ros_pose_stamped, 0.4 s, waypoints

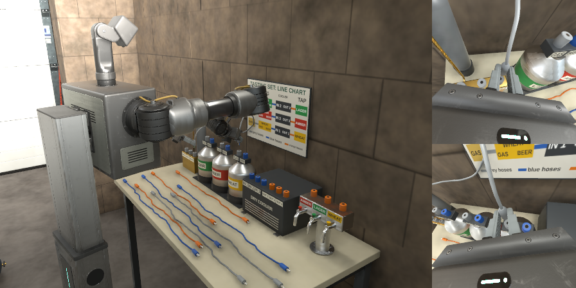R 658 -24 303, 83 18 -53, 21 -98 0, 15. L 707 391 183, 72 -45 -53, -53 -85 0, 15. Base. Camera -467 -1131 785, 63 71 -30, 74 -67 -2
right_pose: {position: {x: 0.6576, y: -0.0239, z: 0.3031}, orientation: {x: -0.870, y: -0.094, z: -0.481, w: 0.050}}
right_gripper: {position: 0.0154}
left_pose: {position: {x: 0.7065, y: 0.3912, z: 0.1827}, orientation: {x: 0.842, y: -0.239, z: 0.464, w: 0.134}}
left_gripper: {position: 0.0152}
base: {forward: 0.0000, left: 0.0000, turn_left: 0.000}

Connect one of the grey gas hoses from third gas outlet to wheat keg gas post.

right_pose: {position: {x: 0.6571, y: -0.0247, z: 0.2639}, orientation: {x: -0.870, y: -0.094, z: -0.481, w: 0.051}}
right_gripper: {position: 0.0003}
left_pose: {position: {x: 0.7059, y: 0.3905, z: 0.1427}, orientation: {x: 0.842, y: -0.239, z: 0.465, w: 0.134}}
left_gripper: {position: 0.0000}
base: {forward: -0.0001, left: 0.0000, turn_left: 0.000}
